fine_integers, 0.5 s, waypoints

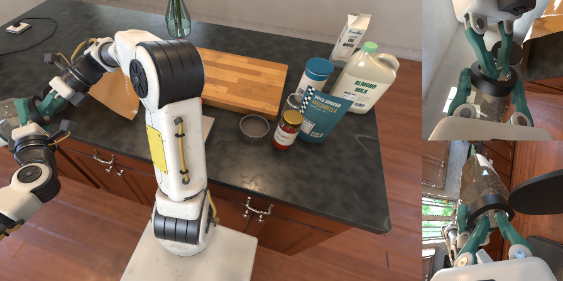R 466 -292 273, 52 76 -40, 34 -61 -72, 8. L 475 -268 273, 71 -71 0, -3 -3 -100, 70. Camera -34 -71 663, 18 -55 -82, -95 -32 0
46613,-29164,27268,-20758,-800,-8071,843,47496,-26770,27256,-7669,17600,-17859,6968

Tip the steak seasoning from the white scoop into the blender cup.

46250,-29303,27484,-17257,2100,-4974,0,47503,-26852,27294,-7538,17587,-17799,6022
